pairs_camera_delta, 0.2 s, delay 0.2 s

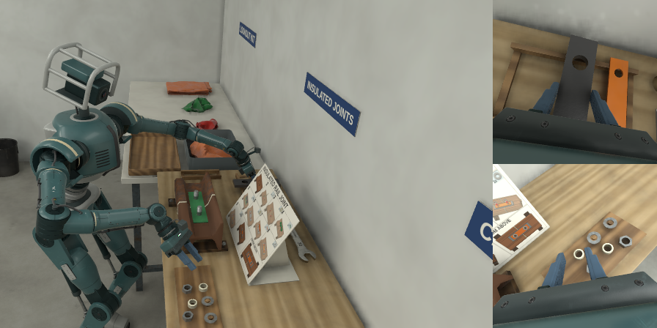R -169 325 1349, 61 78 12, -34 40 -85, 36. L 51 81 2001, 48 73 49, 19 45 -87, 58. Base. Camera 1018, 9 -89 -45

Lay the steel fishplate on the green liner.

R: position x=-2 y=-1 z=-1 rotation rx=+0.1 ry=+0.1 rz=-0.1 | L: position x=-58 y=-53 z=-48 rotation rx=-1.3 ry=+12.2 rz=+5.2 grip=-13 | base forward=+0 left=+0 turn_left=+0.0
